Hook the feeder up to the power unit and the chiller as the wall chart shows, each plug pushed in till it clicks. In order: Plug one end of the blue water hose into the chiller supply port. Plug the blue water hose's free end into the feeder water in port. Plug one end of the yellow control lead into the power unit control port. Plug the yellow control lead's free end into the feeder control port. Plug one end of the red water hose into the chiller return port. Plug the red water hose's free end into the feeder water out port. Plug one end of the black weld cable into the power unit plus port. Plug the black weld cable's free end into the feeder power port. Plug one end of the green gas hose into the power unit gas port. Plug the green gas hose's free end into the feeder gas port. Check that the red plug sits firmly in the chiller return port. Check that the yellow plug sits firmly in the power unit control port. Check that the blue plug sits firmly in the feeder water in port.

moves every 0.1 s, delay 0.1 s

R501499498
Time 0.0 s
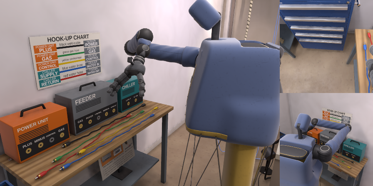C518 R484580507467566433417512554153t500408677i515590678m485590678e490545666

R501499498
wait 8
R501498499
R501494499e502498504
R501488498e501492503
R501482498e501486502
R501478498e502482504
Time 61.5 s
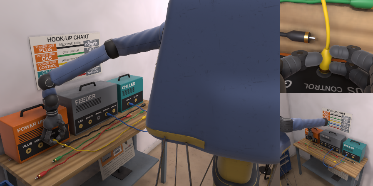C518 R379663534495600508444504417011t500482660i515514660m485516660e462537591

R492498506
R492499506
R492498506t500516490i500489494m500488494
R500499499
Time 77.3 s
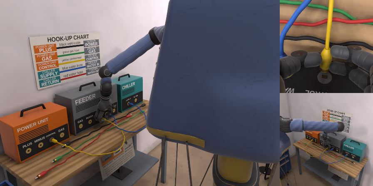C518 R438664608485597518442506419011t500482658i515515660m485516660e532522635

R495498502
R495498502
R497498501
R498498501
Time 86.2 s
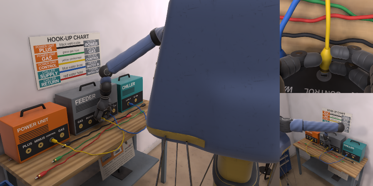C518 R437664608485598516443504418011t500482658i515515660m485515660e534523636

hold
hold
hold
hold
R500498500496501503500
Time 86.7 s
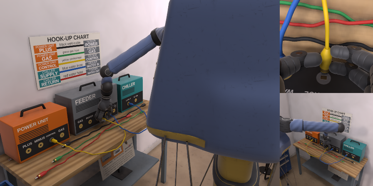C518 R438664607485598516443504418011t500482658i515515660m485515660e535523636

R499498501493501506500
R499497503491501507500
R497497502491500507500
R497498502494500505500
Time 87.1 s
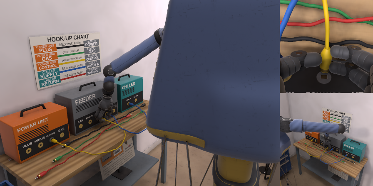C518 R438664607479597508442494419011t500482658i515515660m485515660e542524637

R497498502
R495498502
R494498502
R496498501
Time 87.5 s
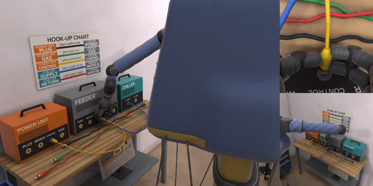C518 R436664609475597503443488419011t500482658i515515660m485515660e546524638

hold
hold
R499498501
R497498502
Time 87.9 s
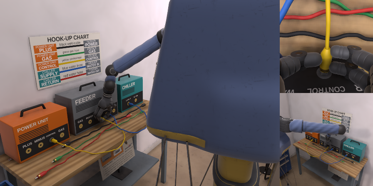C518 R435664609475597503443487419011t500482658i515515660m485516660e545524637

R496497503500500500500e497498500
R495497504e496497500
R494497504
R494498505500500500500
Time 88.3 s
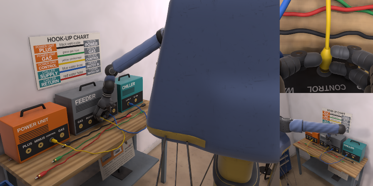C518 R434664610475597502443487419011t500482658i515515660m485516660e544524637

R492498506
R493498506
R500498499500500500500
R501498499
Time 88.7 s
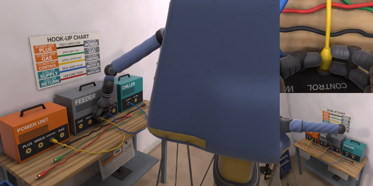C518 R433664611475597502443487419011t500482657i515515660m485516660e543524637

R500498500500500500500
R500498500
hold
hold
hold
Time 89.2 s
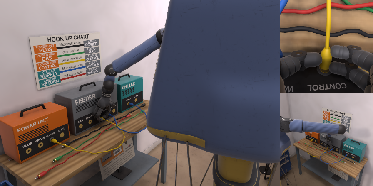C518 R433664611475597502444487418011t500482658i515515660m485516660e544524637

R501497499
R502497499
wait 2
Rt500507496i500494497m500494497
R501498498t500500499i500499500m500499500
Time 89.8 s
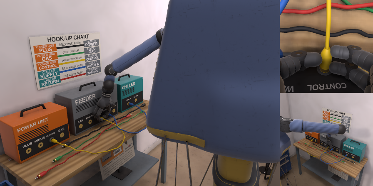C518 R433664611475597502444487418012t500482658i515515660m485516660e544524637

Rt500498500i500501500m500501500
Rt500497500i500502500m500503500
Rt500497500i500504500m500504500
Rt500494500i500508499m500508500
hold
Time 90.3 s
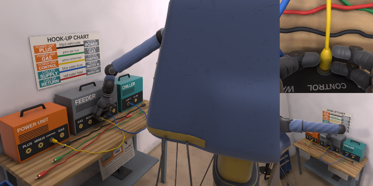C518 R433664610475597502444487419019t500478658i515519660m485519660e544524637

Rt500497501i500505500m500504500
hold
R501498499
R504494499
R509487498500501500500
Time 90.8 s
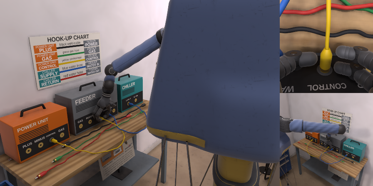C518 R433664610475597502443487419029t500474659i515525660m485524660e544524637

R514483498501505500500
R515483499501511501500
R516486502502515501500
R517488504504517502500
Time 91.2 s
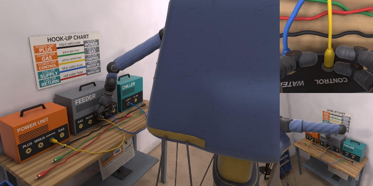C518 R438659610475597505438487423029t500474659i515525660m485524660e550522638

R518490506505518502500
R518491507505518503500e513496502
R518493508505518504500
R519494510504518505500
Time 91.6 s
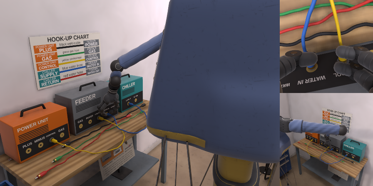C518 R445655614474595517420489440029t500474659i515525660m485524660e556521639

R520496512502518505500
R519496514500518504500
R519497514498518504500
R518497514497518503500
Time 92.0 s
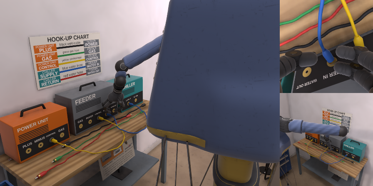C518 R453653619473593527409484463029t500474659i515525660m485524660e563521639

R519497515497518503500
R518498515497518504500
R519500515497518504500
R519500515497518504500e515496499
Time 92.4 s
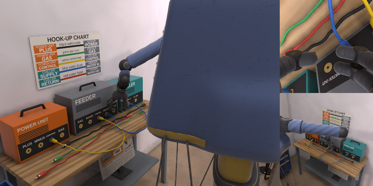C518 R461653626476593529403478488029t500474659i515525660m485524660e571520639

R518501515496518503500
R518502515496518503500
R519503514495518501500
R517504513494517500500
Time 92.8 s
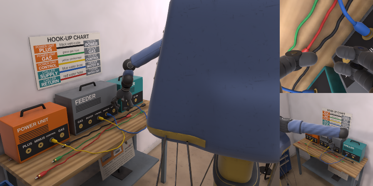C518 R469654633479593530405474516029t500474659i515525660m485524660e577519639

R516506512493517498500
R515508512492517497500
R513510511492517496500
R511512511493517496500
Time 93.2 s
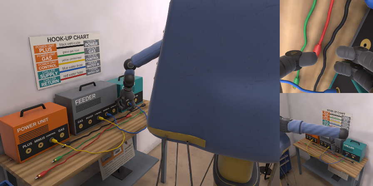C518 R475657638487596525411478541029t500474659i515525660m485524660e578519639

R509512508495516497500
R506512506497514498500
R504512505498510499500
R502513505499505499500
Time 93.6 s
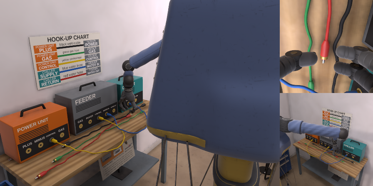C518 R479663642496598519423485562029t500474659i515525660m485524660e575521639

R501510504500502500500
Re495501500
hold
hold
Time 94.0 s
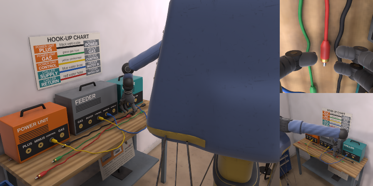C518 R480668645498598518426487566029t500474659i515525660m485524660e573523639

hold
R500499499499500498500t500506500i500495500m500495500
R499501500497499496500
R498503500495499494500t500502500i500499500m500499500
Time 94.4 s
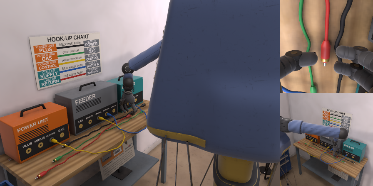C518 R480668644499598517426487566026t500475659i515524660m485523660e572523639

R498504500494500493500t500503499i500499499m500499499
R498504500495500494500t500499500i500499500
R500503500t500502498i500496499m500496499
R501503499t500505497i500494498m500494498
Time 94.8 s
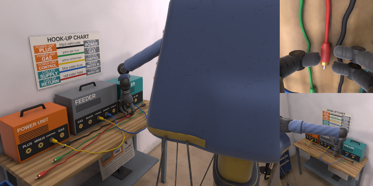C518 R479670645507599510425499566019t500479658i515521660m485520660e564524639

R501504498500500499500t500501500i500499500m500499500
R500504498i500501501m500501501
R500504499
R501504499
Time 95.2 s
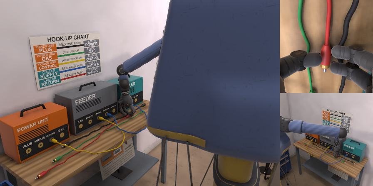C518 R479672645509599509425500566015t500481658i515518659m485518659e562525639

R501504499
R501504498
R501505498
R501498499
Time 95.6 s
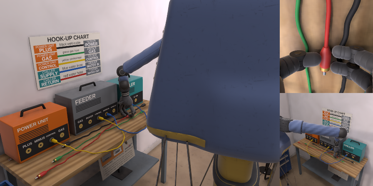C518 R479674645508599509425500566016t500480658i515518659m485518660e561526639

Ri500501502
hold
hold
hold
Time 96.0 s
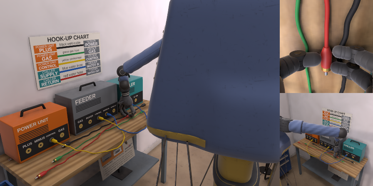C518 R479674645508599509425500566016t500480658i515519660m485518660e562526639

hold
R501499498t500501500i500499501m500499500
Rt500505500i500496500m500495500
hold
Rt500501500i500495500m500495500
